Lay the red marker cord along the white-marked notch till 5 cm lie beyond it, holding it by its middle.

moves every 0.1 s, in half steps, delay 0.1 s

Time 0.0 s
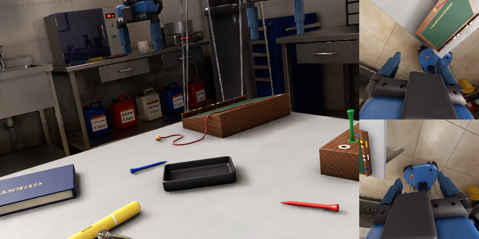C514 R470515525500600500412500548094e474480601 L554515478500600500412500547094e566480553

hold
B502499500
B506496500
B512491500
B519487500
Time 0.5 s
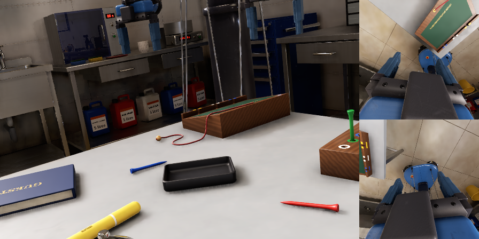C514 R468515523500600500412500548094e471480600 L552515477500600500412500547094e563480552

B524484501
B528482501
B531479500
B532478500
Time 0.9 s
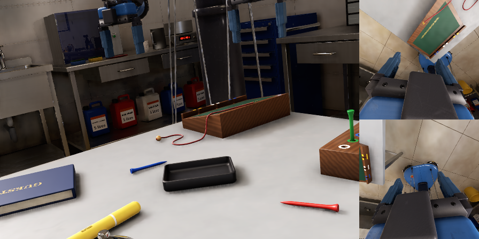C514 R454515516500600500412500547094e458480593 L538515469500600500412500547094e551480545

B533478501
B532479501
B530479500
B527481500
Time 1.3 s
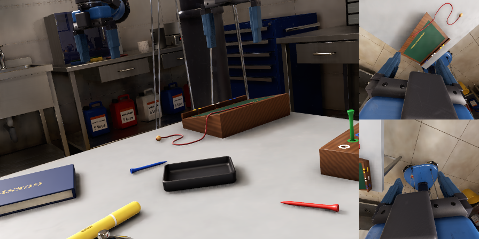C514 R439515508500600500412500547094e443480585 L523515462500600500412500547094e536480537

B523484501
B518488501
B513492500
B506496500
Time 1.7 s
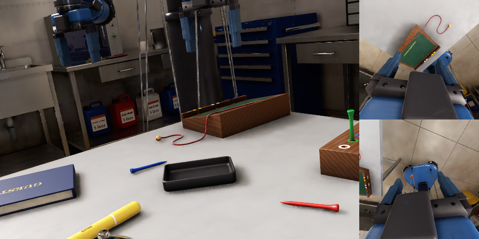C514 R430516503500600500412500547094e434480580 L514515457500600500412500547094e527480532

hold
hold
hold
hold
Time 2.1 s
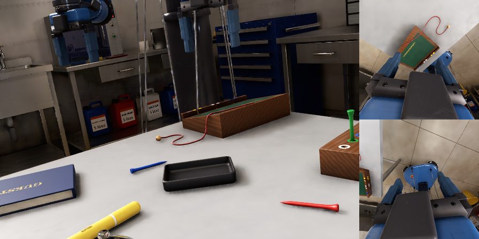C514 R431515503500600500412500547094e434480580 L514515457500600500412500547094e526480532

L497500499
hold
hold
hold
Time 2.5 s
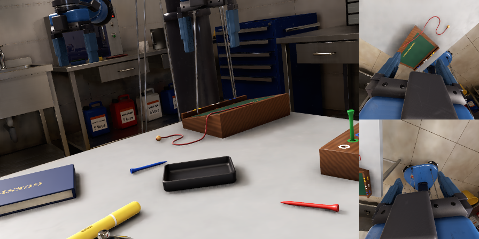C514 R430516503500600500412500547094e434480579 L514515457500600500412500547094e526480532

L500500500500502500460
L494508495500508500460
L485522486500518500460
L470542472500534500460
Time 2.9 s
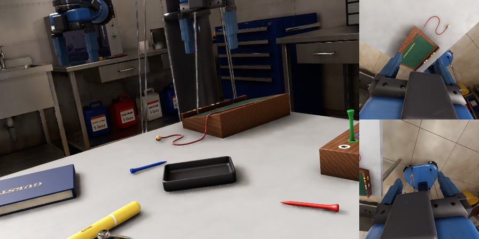C514 R430515503500600500412500547094e434480579 L513518455500600500415500553075e526480531

L459558463500548500460
L455570457498556501466
L455578455498560501500
L455584455498560501500
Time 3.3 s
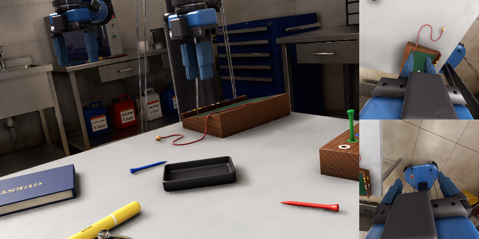C514 R430515503500600500412500547094e434480579 L503533446500600500444500583026e522477523

L455588457498556501500
L464588465498544501500
L473578475498532501500
L485556486498518501500
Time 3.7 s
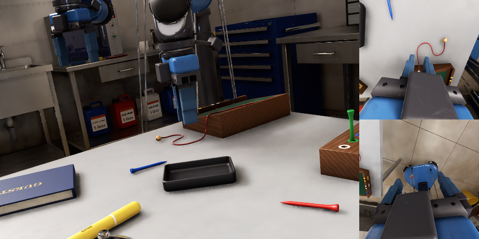C514 R430515503500600500412500547094e434480580 L495553439500600501475500597026e517471512

L494534495498508501500
L500516500
hold
hold
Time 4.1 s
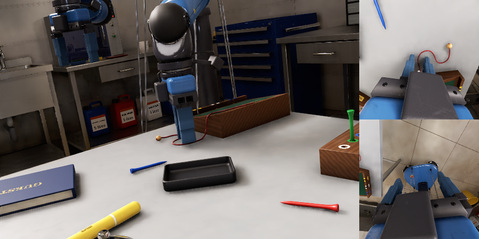C514 R430515503500600500412500547094e434480580 L494557438500600500479500598026e516469509

hold
hold
L499504498
L501508497500498500500
L502510499
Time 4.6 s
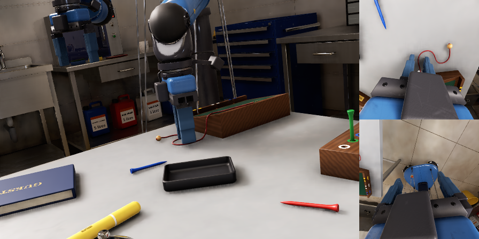C514 R430515503500600500412500547094e434480579 L494558438500600500478500598026e516468508

L502510499
L500510500
L500510500
L500500500
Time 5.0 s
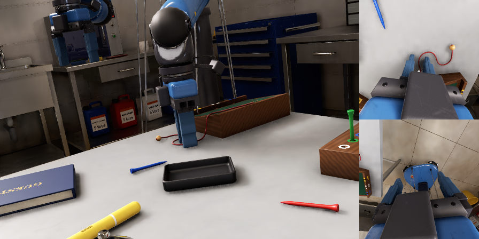C514 R430515503500600500412500547094e434479579 L495559437500600500478500598026e515467507

hold
hold
hold
hold
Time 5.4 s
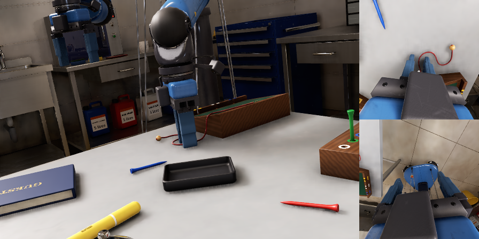C514 R430515503500600500412500547094e434480579 L495559437500600500478500598026e515468507

hold
L500500500500500500474
hold
L500498500
hold
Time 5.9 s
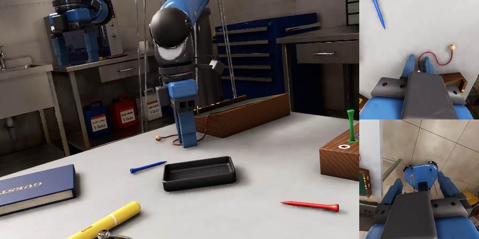C514 R430515503500600500412500547094e434480579 L495559437500600500478500598026e515468507

hold
hold
hold
hold
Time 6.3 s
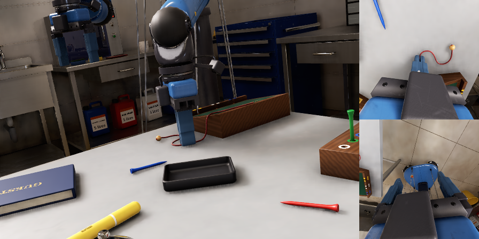C514 R430515503500600500412500547094e434480579 L495559437500600500478500598002e515468507

hold
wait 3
L496484499
L488464502501502502500
L480440517501512504500
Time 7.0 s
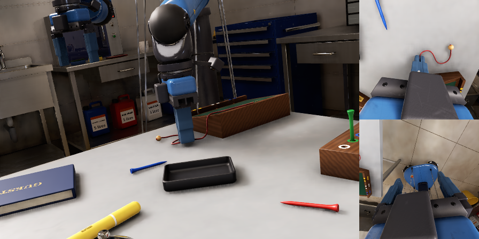C514 R430515503500600500412500547094e434480579 L493556437500600500478500598002e516469509

L475422533500522506500
L474422558499534509500
L477434581500546513500
L487448594503554516500
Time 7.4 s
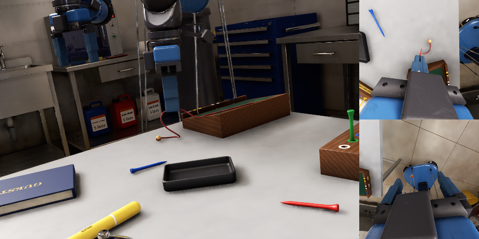C514 R430515503500600500412500547094e434480579 L488539449493600500504500600002e519477525

L502460600503556516500
L519474601505558517500
L533484599509560516500
L544492593510558513500
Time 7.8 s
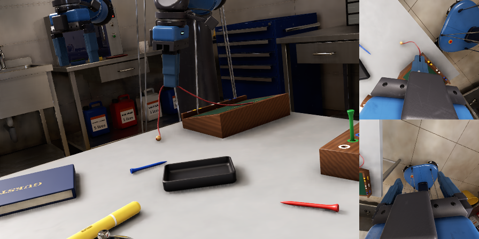C514 R430515503500600500412500547094e434480579 L491532471482598509546500589002e526483542

L551502591510558513500
L555520583512556513500
L557536574512550511500
L542548554508536506500
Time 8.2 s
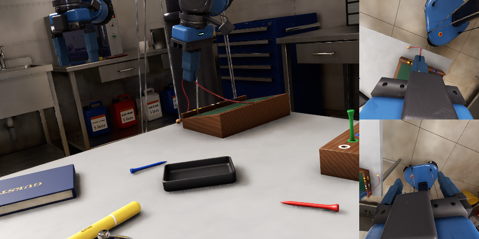C514 R430515503500600500412500547094e434480579 L503536490480595525578501562002e530484554

L523554533505520503500
L509542514503508501500
L502526506
L501512502
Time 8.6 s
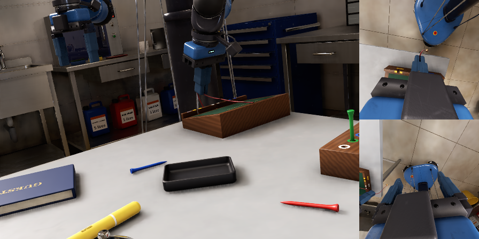C514 R430515503500600500412500547094e434480580 L506545494481594529584500554002e530484556

hold
L500500500
hold
hold
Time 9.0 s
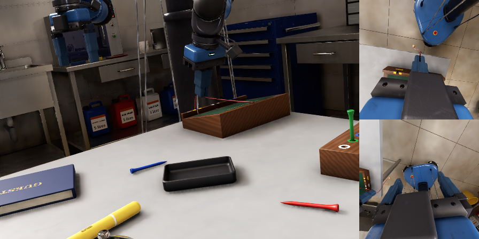C514 R430515503500600500412500547094e434480579 L506546494481594529584500555002e530484556

hold
hold
hold
hold
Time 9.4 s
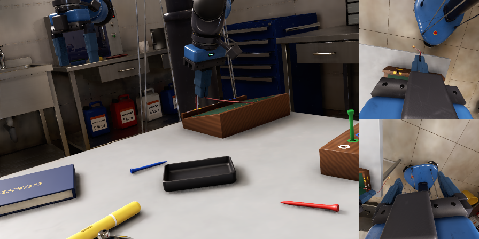C514 R430515503500600500412500547094e434480579 L506546494481594529584500555002e530484556

hold
hold
hold
hold
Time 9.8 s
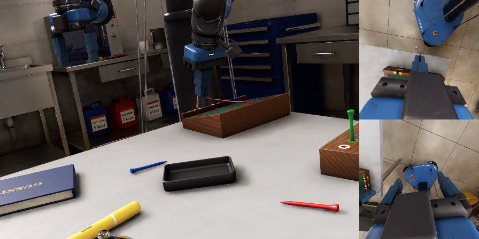C514 R430515503500600500412500547094e434480579 L506546494481594529584500555002e530484556

hold
hold
hold
hold
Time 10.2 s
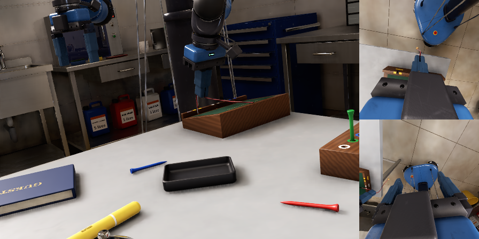C514 R430515503500600500412500547094e434480579 L506546494481594529584500555002e530484556

hold
hold
hold
hold
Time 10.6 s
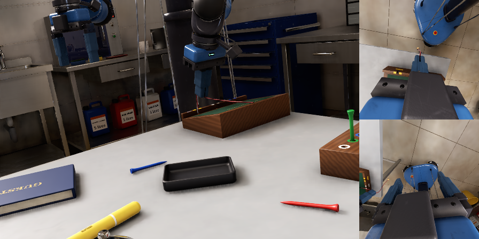C514 R430515503500600500412500547094e434480579 L506546494481594529584500555002e530484556

hold
hold
hold
hold
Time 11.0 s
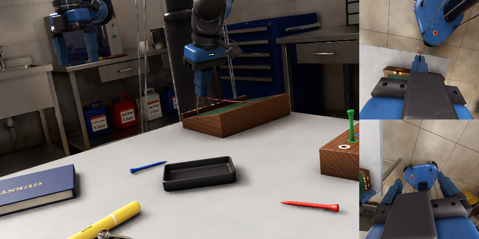C514 R430515503500600500412500547094e434480579 L506546494481594529584500555002e530484556

hold
hold
hold
hold
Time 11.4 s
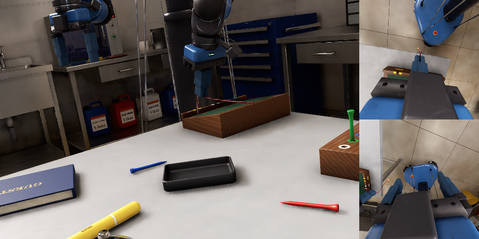C514 R430515503500600500412500547094e434480579 L506546494481594529584500555002e530484556

hold
hold
hold
hold
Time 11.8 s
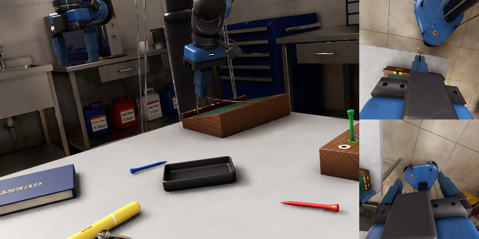C514 R430515503500600500412500547094e434480579 L506546494481594529584500555002e530484556

hold
hold
hold
L500506500500502500500
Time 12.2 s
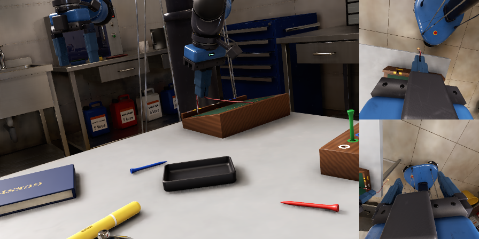C514 R430515503500600500412500547094e434480579 L506546494481594529584500555002e530484556

L499514503
L500520500
L502524499
L502526499
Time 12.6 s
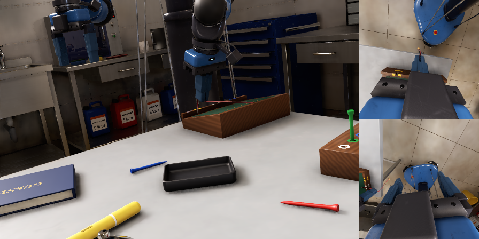C514 R430515503500600500412500547094e434480579 L506550494481594529584500554002e530484555

L501526497
L503522495
L504516492
L502514493
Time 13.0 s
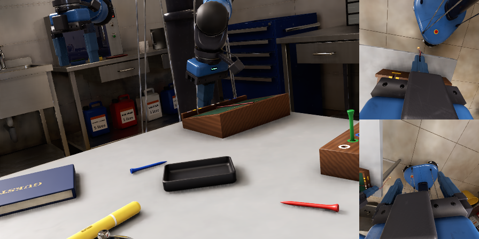C514 R430515503500600500412500547094e434480579 L507555493481594529584500554002e530484553

L503510495
hold
hold
hold
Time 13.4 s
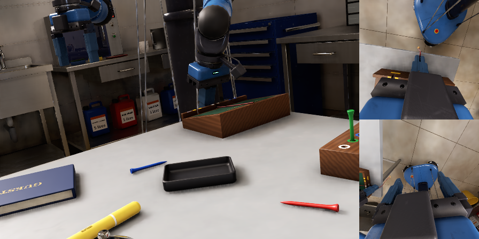C514 R430515503500600500412500547094e434480579 L507557492481594529584500554002e530484553

hold
hold
hold
hold
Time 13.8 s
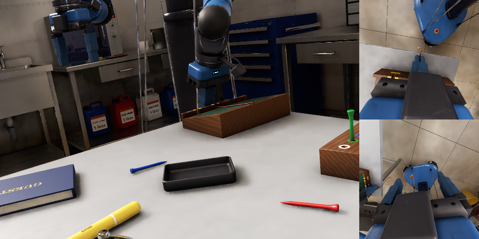C514 R430515503500600500412500547094e434480579 L507557492481594529584500554002e530484553

hold
hold
hold
hold
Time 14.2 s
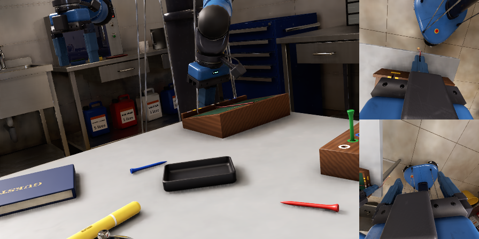C514 R430515503500600500412500547094e434480579 L507557492481594529584500554002e530484553

hold
hold
hold
hold
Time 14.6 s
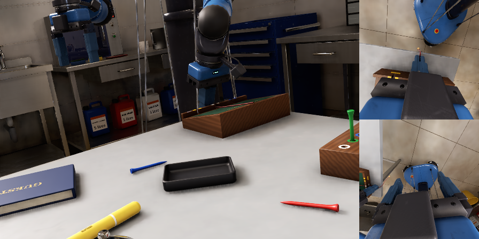C514 R430515503500600500412500547094e434480579 L507557492481594529584500554002e530484553

hold
hold
hold
hold
hold
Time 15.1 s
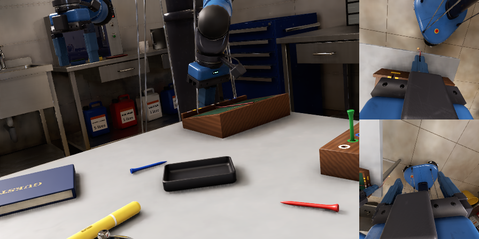C514 R430515503500600500412500547094e434480579 L507557492481594529584500554002e530484553

hold
L500500500500500500517
L500498500
L500482500
L500462500499500498531
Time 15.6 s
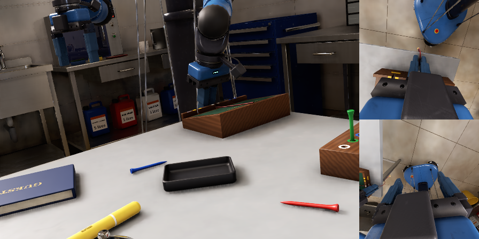C514 R430515503500600500412500547094e434480579 L507555492481594529584500554019e530484553

L503438497492500494500
L508418491484500490518
L510412484482500489500
L513420481484500488500
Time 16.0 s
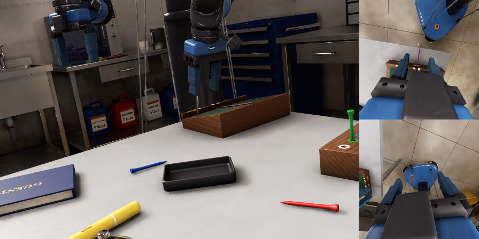C514 R430515503500600500412500547094e434480579 L509538490487597519584501554051e530484558

L513440481488500489500
L508462485492500494500
L503482491495500497500
hold
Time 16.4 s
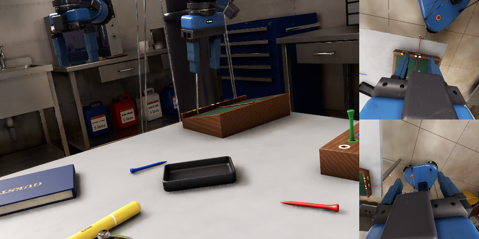C514 R430515503500600500412500547094e434480579 L511529487492599512584500554051e530484558

hold
hold
hold
hold
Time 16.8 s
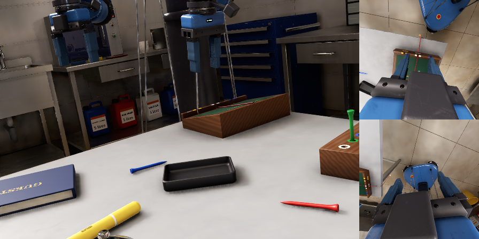C514 R430515503500600500412500547094e434480579 L511529487493599512584500554051e530484557

hold
hold
hold
hold
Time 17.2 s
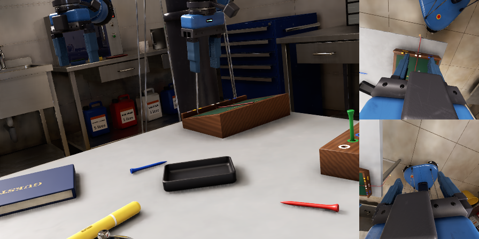C514 R430515503500600500412500547094e434480579 L510529487493599512584500554051e530484557

hold
hold
hold
hold
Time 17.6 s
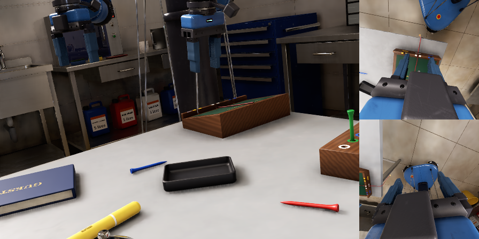C514 R430515503500600500412500547094e434480579 L510529487493599512584500554051e530484557

done
